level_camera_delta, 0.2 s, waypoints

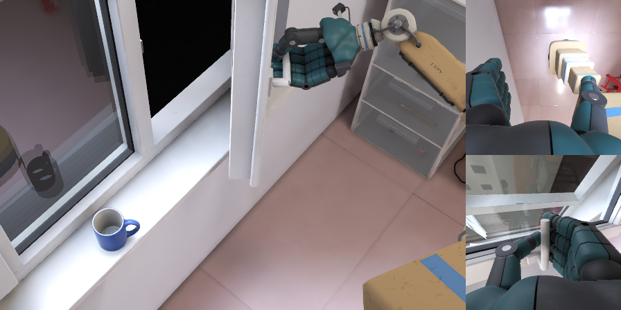R 133 1095 990, -92 38 -1, 38 92 -2, 0, tips 0 -12 177, 43 9 183, 14 9 183, -14 9 183, -43 9 183. L -126 1068 134, 2 100 -2, 64 0 77, 156, tips 0 97 180, 43 -93 183, 14 -93 183, -14 -93 183, -43 -93 183. Camera 1532, 2 83 55, 100 -2 0

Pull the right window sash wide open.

R537501504499487500500t500495502i500499499m500499500r500498499l500499500 L500500501500500500500
